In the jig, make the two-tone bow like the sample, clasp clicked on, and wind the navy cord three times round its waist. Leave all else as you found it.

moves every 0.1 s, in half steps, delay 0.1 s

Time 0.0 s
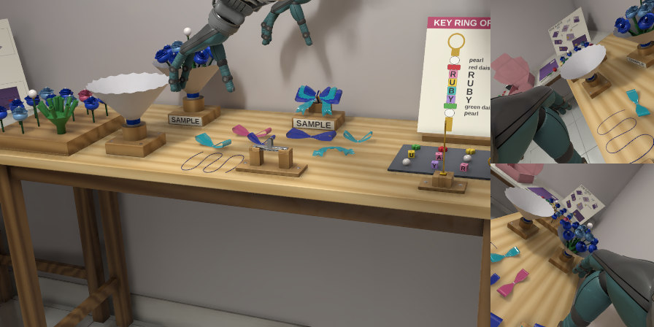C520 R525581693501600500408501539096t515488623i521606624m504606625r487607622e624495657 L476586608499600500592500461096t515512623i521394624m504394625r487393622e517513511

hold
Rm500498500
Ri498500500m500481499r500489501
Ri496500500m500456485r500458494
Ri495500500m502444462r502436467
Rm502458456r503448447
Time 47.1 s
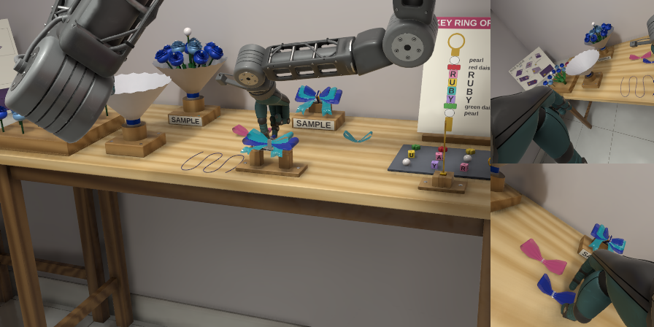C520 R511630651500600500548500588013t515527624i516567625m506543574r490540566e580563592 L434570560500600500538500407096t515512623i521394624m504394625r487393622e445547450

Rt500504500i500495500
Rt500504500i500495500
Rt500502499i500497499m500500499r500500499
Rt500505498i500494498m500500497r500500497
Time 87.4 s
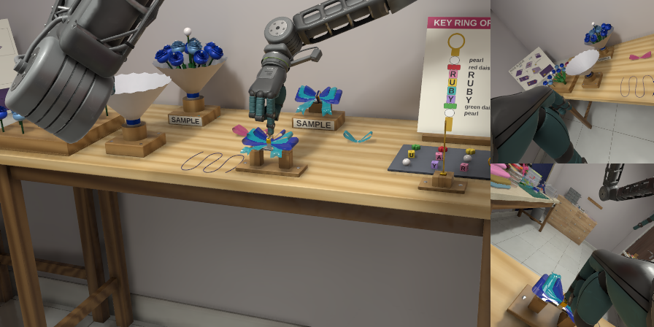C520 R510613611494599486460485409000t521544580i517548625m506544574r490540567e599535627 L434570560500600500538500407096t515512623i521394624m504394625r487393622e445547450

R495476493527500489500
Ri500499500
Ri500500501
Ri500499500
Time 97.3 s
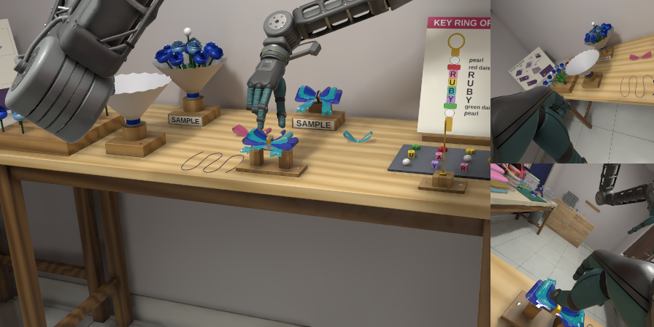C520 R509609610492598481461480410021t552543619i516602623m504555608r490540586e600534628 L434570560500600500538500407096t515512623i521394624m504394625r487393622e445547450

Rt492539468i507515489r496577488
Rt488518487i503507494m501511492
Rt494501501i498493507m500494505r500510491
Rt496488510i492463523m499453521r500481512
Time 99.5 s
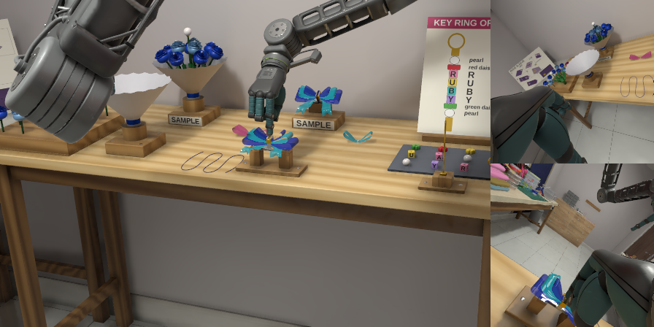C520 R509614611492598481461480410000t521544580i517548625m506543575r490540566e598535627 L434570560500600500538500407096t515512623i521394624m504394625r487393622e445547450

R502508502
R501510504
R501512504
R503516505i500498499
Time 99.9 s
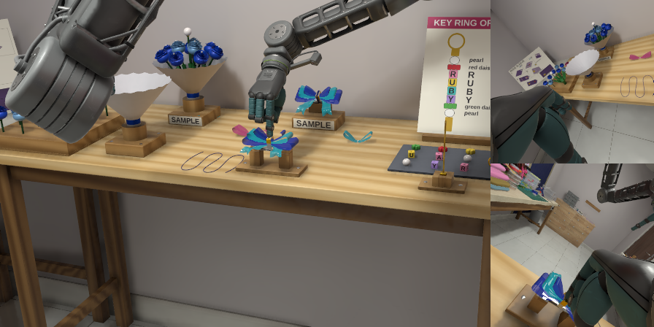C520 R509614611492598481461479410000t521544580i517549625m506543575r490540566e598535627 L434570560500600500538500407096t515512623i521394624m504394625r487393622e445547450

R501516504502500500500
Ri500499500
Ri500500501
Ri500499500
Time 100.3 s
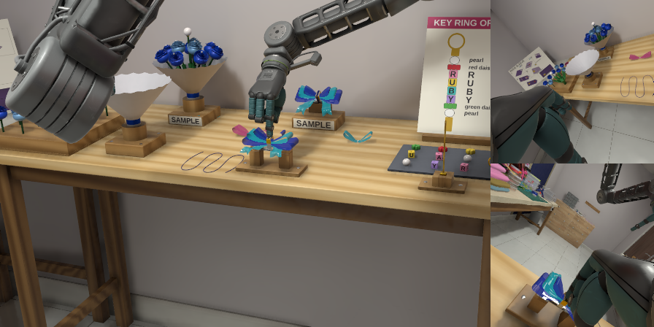C520 R509615611492598480461478410000t521544580i517549625m506543575r490540566e598536627 L434570560500600500538500407096t515512623i521394624m504394625r487393622e445547450

R502516502i501497499
R502518502i501496499
R503522505i500496498
R503526505i500495498
R503528505i500496499
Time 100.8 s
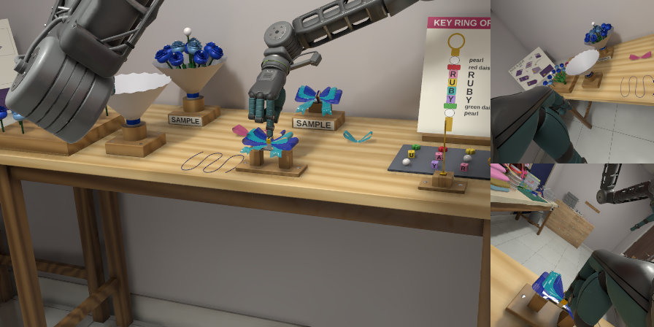C520 R509615611491598480461478410000t521544580i517549625m506543575r490540566e598536627 L434570560500600500538500407096t515512623i521394624m504394625r487393622e445547450

R504532509i500498499
R504534509
hold
Ri500498499
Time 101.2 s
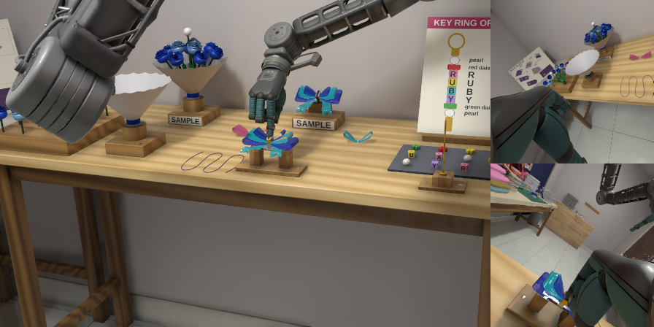C520 R509615611491597479462477411000t521544580i517548625m506543575r490540566e597536627 L434570560500600500538500407096t515512623i521394624m504394625r487393622e445547450

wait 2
R504538509
R504542509
R504546509
R504550509
R504552509
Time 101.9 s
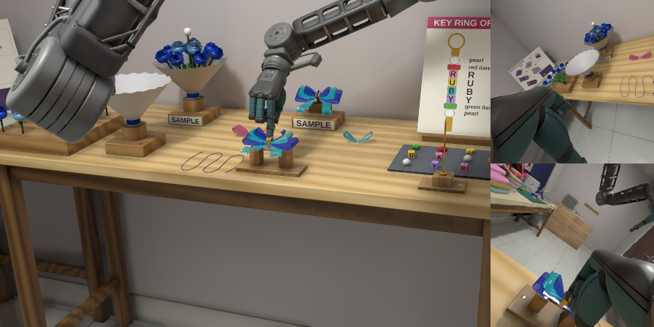C520 R509615611491597478462476411000t521544580i517549625m506543575r490540566e597536627 L434570560500600500538500407096t515512623i521394624m504394625r487393622e445547450

R506556509
R498500498500500500500
hold
hold
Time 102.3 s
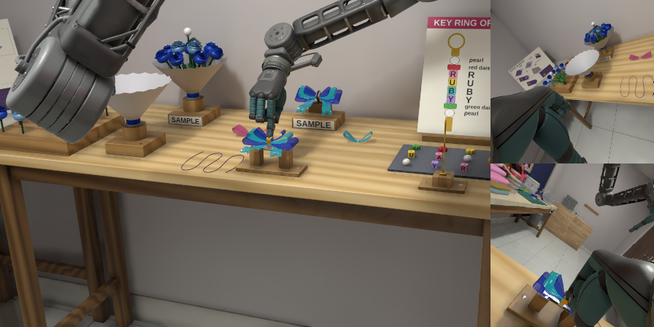C520 R510615612491597477462476411000t521544580i517548624m506543575r490540566e598536627 L434570560500600500538500407096t515512623i521394624m504394625r487393622e445547450

Ri500501500
Ri499504501
L500502500
R500500500502500500500i499505502
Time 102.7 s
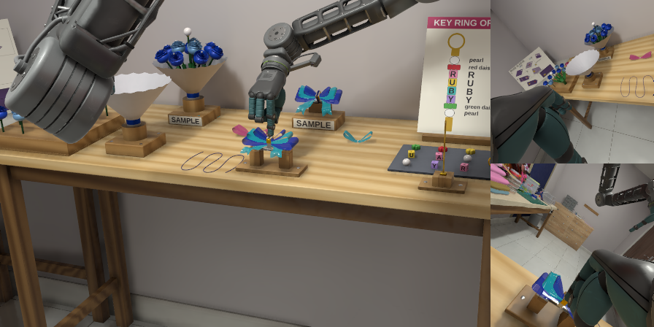C520 R509615611491597477462476411000t521543580i518545624m506543575r490540566e597537627 L434570560500600500538500407096t515512623i521394624m504394625r487393622e445547450

R498496498506502499500i500502501
R499492496511502498500i499503501
R501488496511500498500i500501500
R499482496516500493500
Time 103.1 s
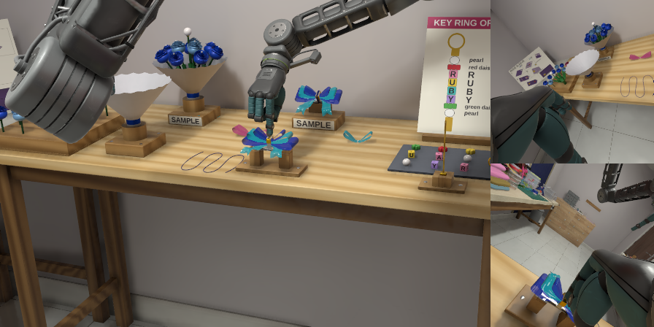C520 R509613611492598483461481410000t521544580i517548625m506543575r490540566e598535627 L434570560500600500538500407096t515512623i521394624m504394625r487393622e445547450

R497474493529500486500
R495476493531500488500i500502501
R497488495i500502501
hold
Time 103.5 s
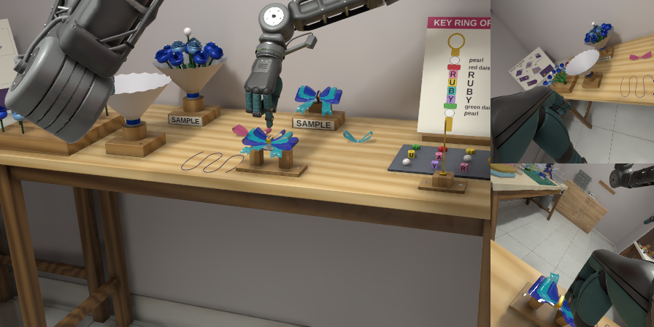C520 R509609610499600499460499408000t521544580i518546624m506543575r490540566e599532630 L434570560500600500538500407096t515512623i521394624m504394625r487393622e445547450

R500500500500500498500
hold
hold
hold
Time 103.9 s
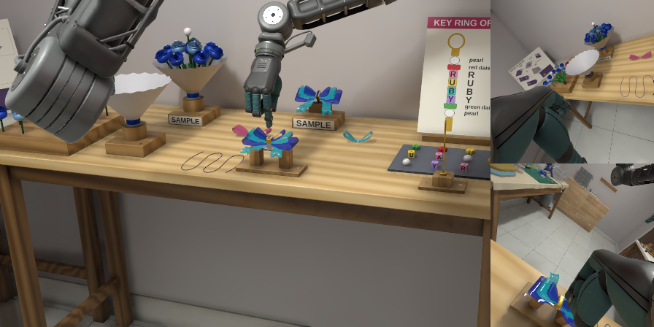C520 R509609610500600501460501408000t521544580i518548624m506543575r490540566e599531630 L434570560500600500538500407096t515512623i521394624m504394625r487393622e445547450

Rt500501502i499503501
Rt499498518i497517504
Rt497481538i497538503
Rt495458541i498549499
Rt495448525i500542496
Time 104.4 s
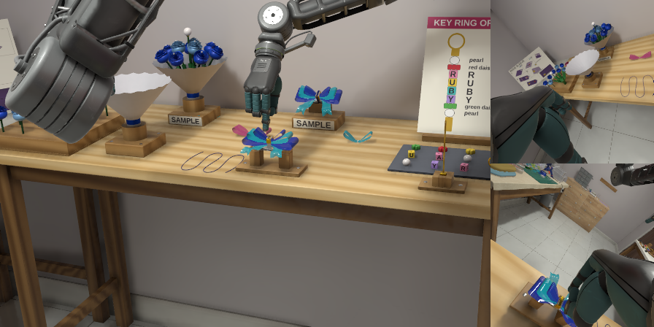C520 R509609610500600501460501408006t519536608i515571629m506543575r490540566e599531630 L434570560500600500538500407096t515512623i521394624m504394625r487393622e445547450

hold
Rt499481498
Rt500493498
hold
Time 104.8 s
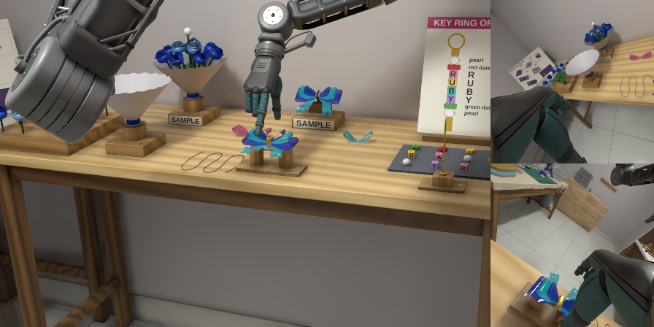C520 R509609610500600501460501408069t515490624i515605624m506543575r490540566e599531630 L434570560500600500538500407096t515512623i521394624m504394625r487393622e445547450

Rt500503501i500498501
R500504500t500516501i500488501
R502508500
R502510498i500487500
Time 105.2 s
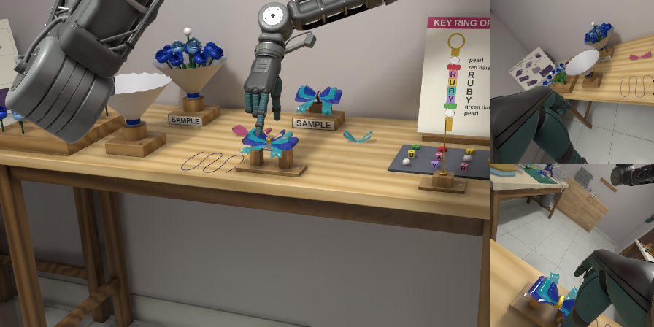C520 R509609610500600501460501408057t515498625i515597626m506543575r490540566e599532630 L434570560500600500538500407096t515512623i521394624m504394625r487393622e445547450

R500510498t500509499i500488500
R500510498t500514500i500487500
R500510500t500515500i500487500
R502508500t500512500i500488500
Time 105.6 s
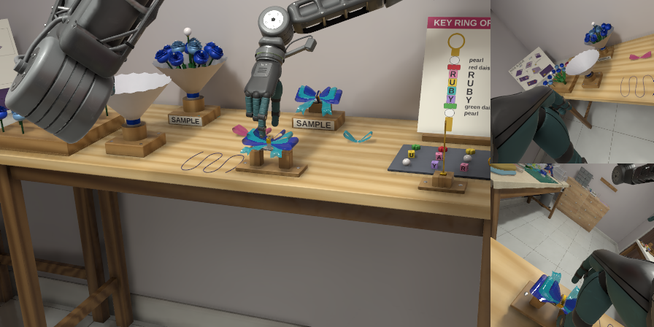C520 R509611610500600501460501408035t515513624i515581625m506543575r490540566e599532629 L434570560500600500538500407096t515512623i521394624m504394625r487393622e445547450

R500508498t500509500i500490500
R500508498t500501500i500497500m500500499
R500508500t500498500i500499500m500501500
R502508500t500499500i500499500
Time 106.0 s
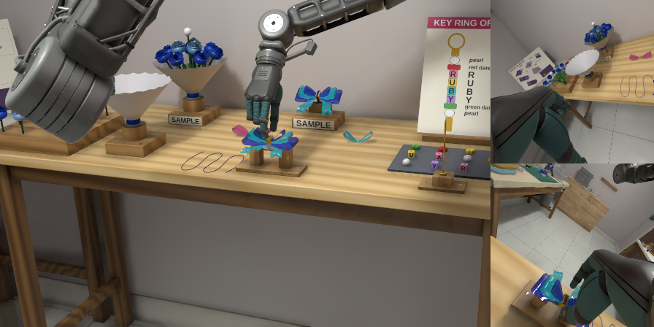C520 R509613610500600501460501408021t515522624i515572625m506543574r490540566e598533629 L434570560500600500538500407096t515512623i521394624m504394625r487393622e445547450

R500508500t500505499i500494499m500500499r500500499
R500508500t500501500i499500500m501500500r499500500
R500506500t500504499i500496499m500500499r500500499
R500506500t500499500i500501500m500500501r500500501
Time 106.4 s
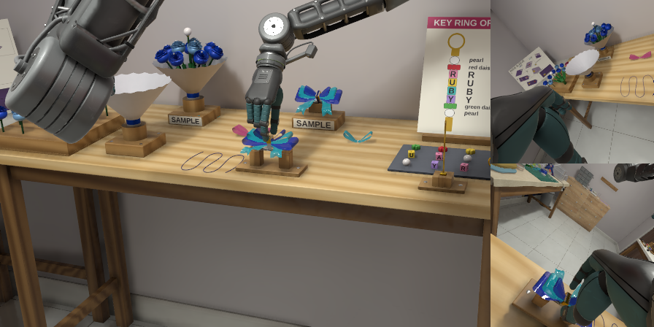C520 R509615610500600501460501408019t515523624i515570625m507543574r490540565e598534629 L434570560500600500538500407096t515512623i521394624m504394625r487393622e445547450

R500506500t500504500i500496500m499500500r501500500
R500506500t501507499i501493499m500500497r500500497
R500504500t501510498i501490498m500500497r500500497
R500504500t500498501i500503501m500500501r500500501
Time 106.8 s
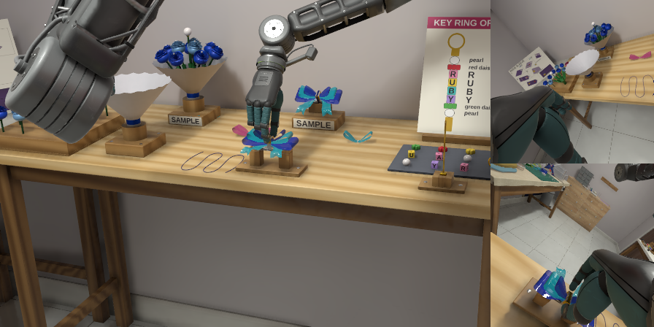C520 R509616610500600501460501408011t516528623i516565624m506543572r490540564e598534628 L434570560500600500538500407096t515512623i521394624m504394625r487393622e445547450

Rr500500503
Rt499493501i499507501
Rt499497500i499502500
Rt500504500i500497500
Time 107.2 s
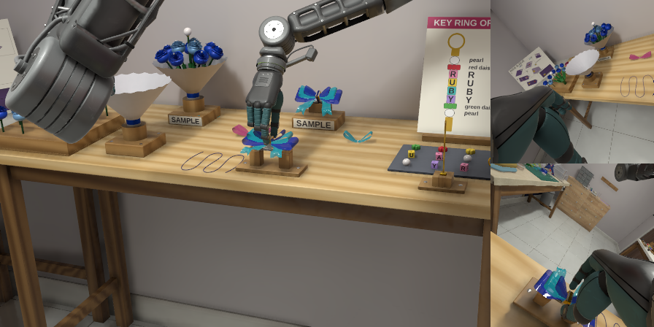C520 R509616610500600501460501408017t515524624i515569625m506543574r490540566e598534628 L434570560500600500538500407096t515512623i521394624m504394625r487393622e445547450

Rt500506500i500495500
Ri500495500
Rt500505500i500494500
Rt500504500i500495500
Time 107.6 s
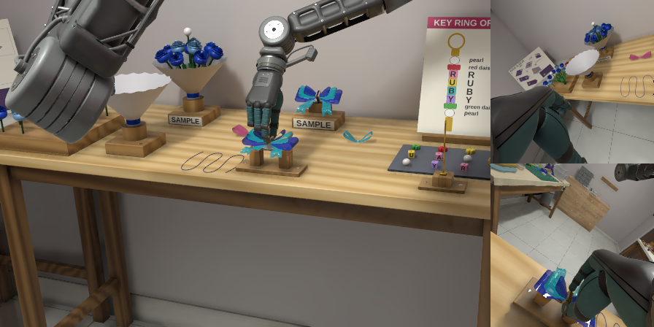C520 R509616610500600501460501408010t515529624i515565626m506543574r490540566e598534628 L434570560500600500538500407096t515512623i521394624m504394625r487393622e445547450

Rt500504500i500494500
Rt500502499i500497499
Rt500504498i500495498m500500498r500500498
Ri501496498m500500497r500500497
